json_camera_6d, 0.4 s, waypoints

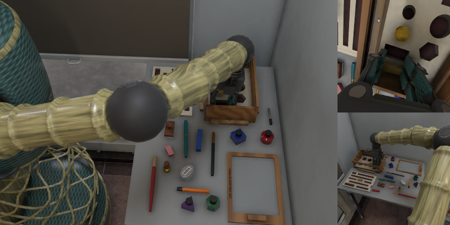R 170 -32 1331, -11 61 78, 99 12 4, 43. Camera 1074, -1 -62 -78
{"arm": {"position": [0.170, -0.032, 1.331], "rotation": [0.071, -0.781, 0.620, 0.991, 0.124, 0.042], "gripper": 0.043}}

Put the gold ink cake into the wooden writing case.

{"arm": {"position": [0.170, -0.031, 1.331], "rotation": [0.072, -0.781, 0.620, 0.992, 0.123, 0.041], "gripper": 0.058}}
